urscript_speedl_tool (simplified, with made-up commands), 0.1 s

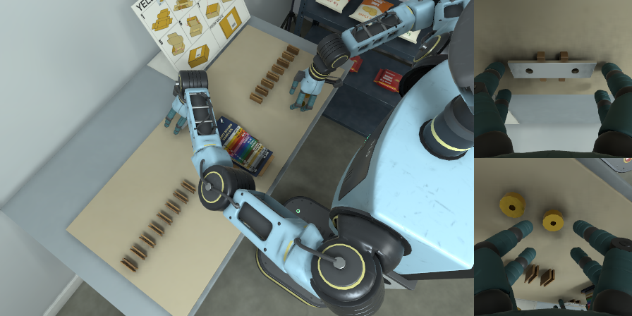R 195 786 562, -24 97 1, -6 0 -100, 44, tips 19 -30 131, 19 30 131, -19 30 131, -19 -30 131. L -181 796 513, -29 94 19, -56 -1 -83, 108, tips 19 62 131, 19 -62 131, -19 -62 132, -19 62 131. Base. Camera 1674, -1 91 41, 100 1 0

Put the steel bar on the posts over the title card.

right: speedl(in_tool([0.008, 0.005, 0.048, 0.00, 0.00, 0.00]), a=5)
right: rq_move(204)
right: set_thumb([0.000, 0.061, 0.000])
right: set_index([0.000, -0.061, 0.000])
right: set_middle([0.000, -0.062, 0.000])
right: set_ring([0.000, 0.062, 0.000])
left: speedl(in_tool([0.000, 0.000, 0.000, 0.00, 0.00, 0.00]), a=5)
left: rq_move(58)
left: set_thumb([0.000, -0.060, 0.000])
left: set_index([0.000, 0.062, 0.000])
left: set_middle([0.000, 0.057, 0.000])
left: set_ring([0.000, -0.062, 0.000])
set_base([0.000, 0.000, 0.00])
